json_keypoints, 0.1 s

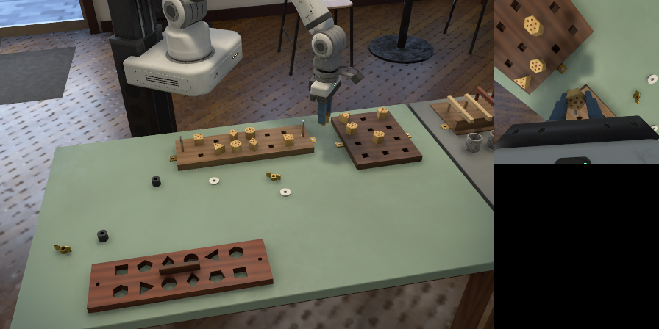R 573 -159 896, 1 0 -100, -8 -100 0, 31. Base. Camera 863 -1296 1642, -34 71 -62, 92 40 -4
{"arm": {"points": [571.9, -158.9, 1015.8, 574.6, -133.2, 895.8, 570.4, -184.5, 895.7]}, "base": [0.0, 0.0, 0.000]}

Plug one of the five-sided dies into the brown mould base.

{"arm": {"points": [526.7, -182.4, 1015.5, 524.5, -161.7, 895.5, 528.0, -203.2, 895.5]}, "base": [0.2, 0.0, 0.000]}
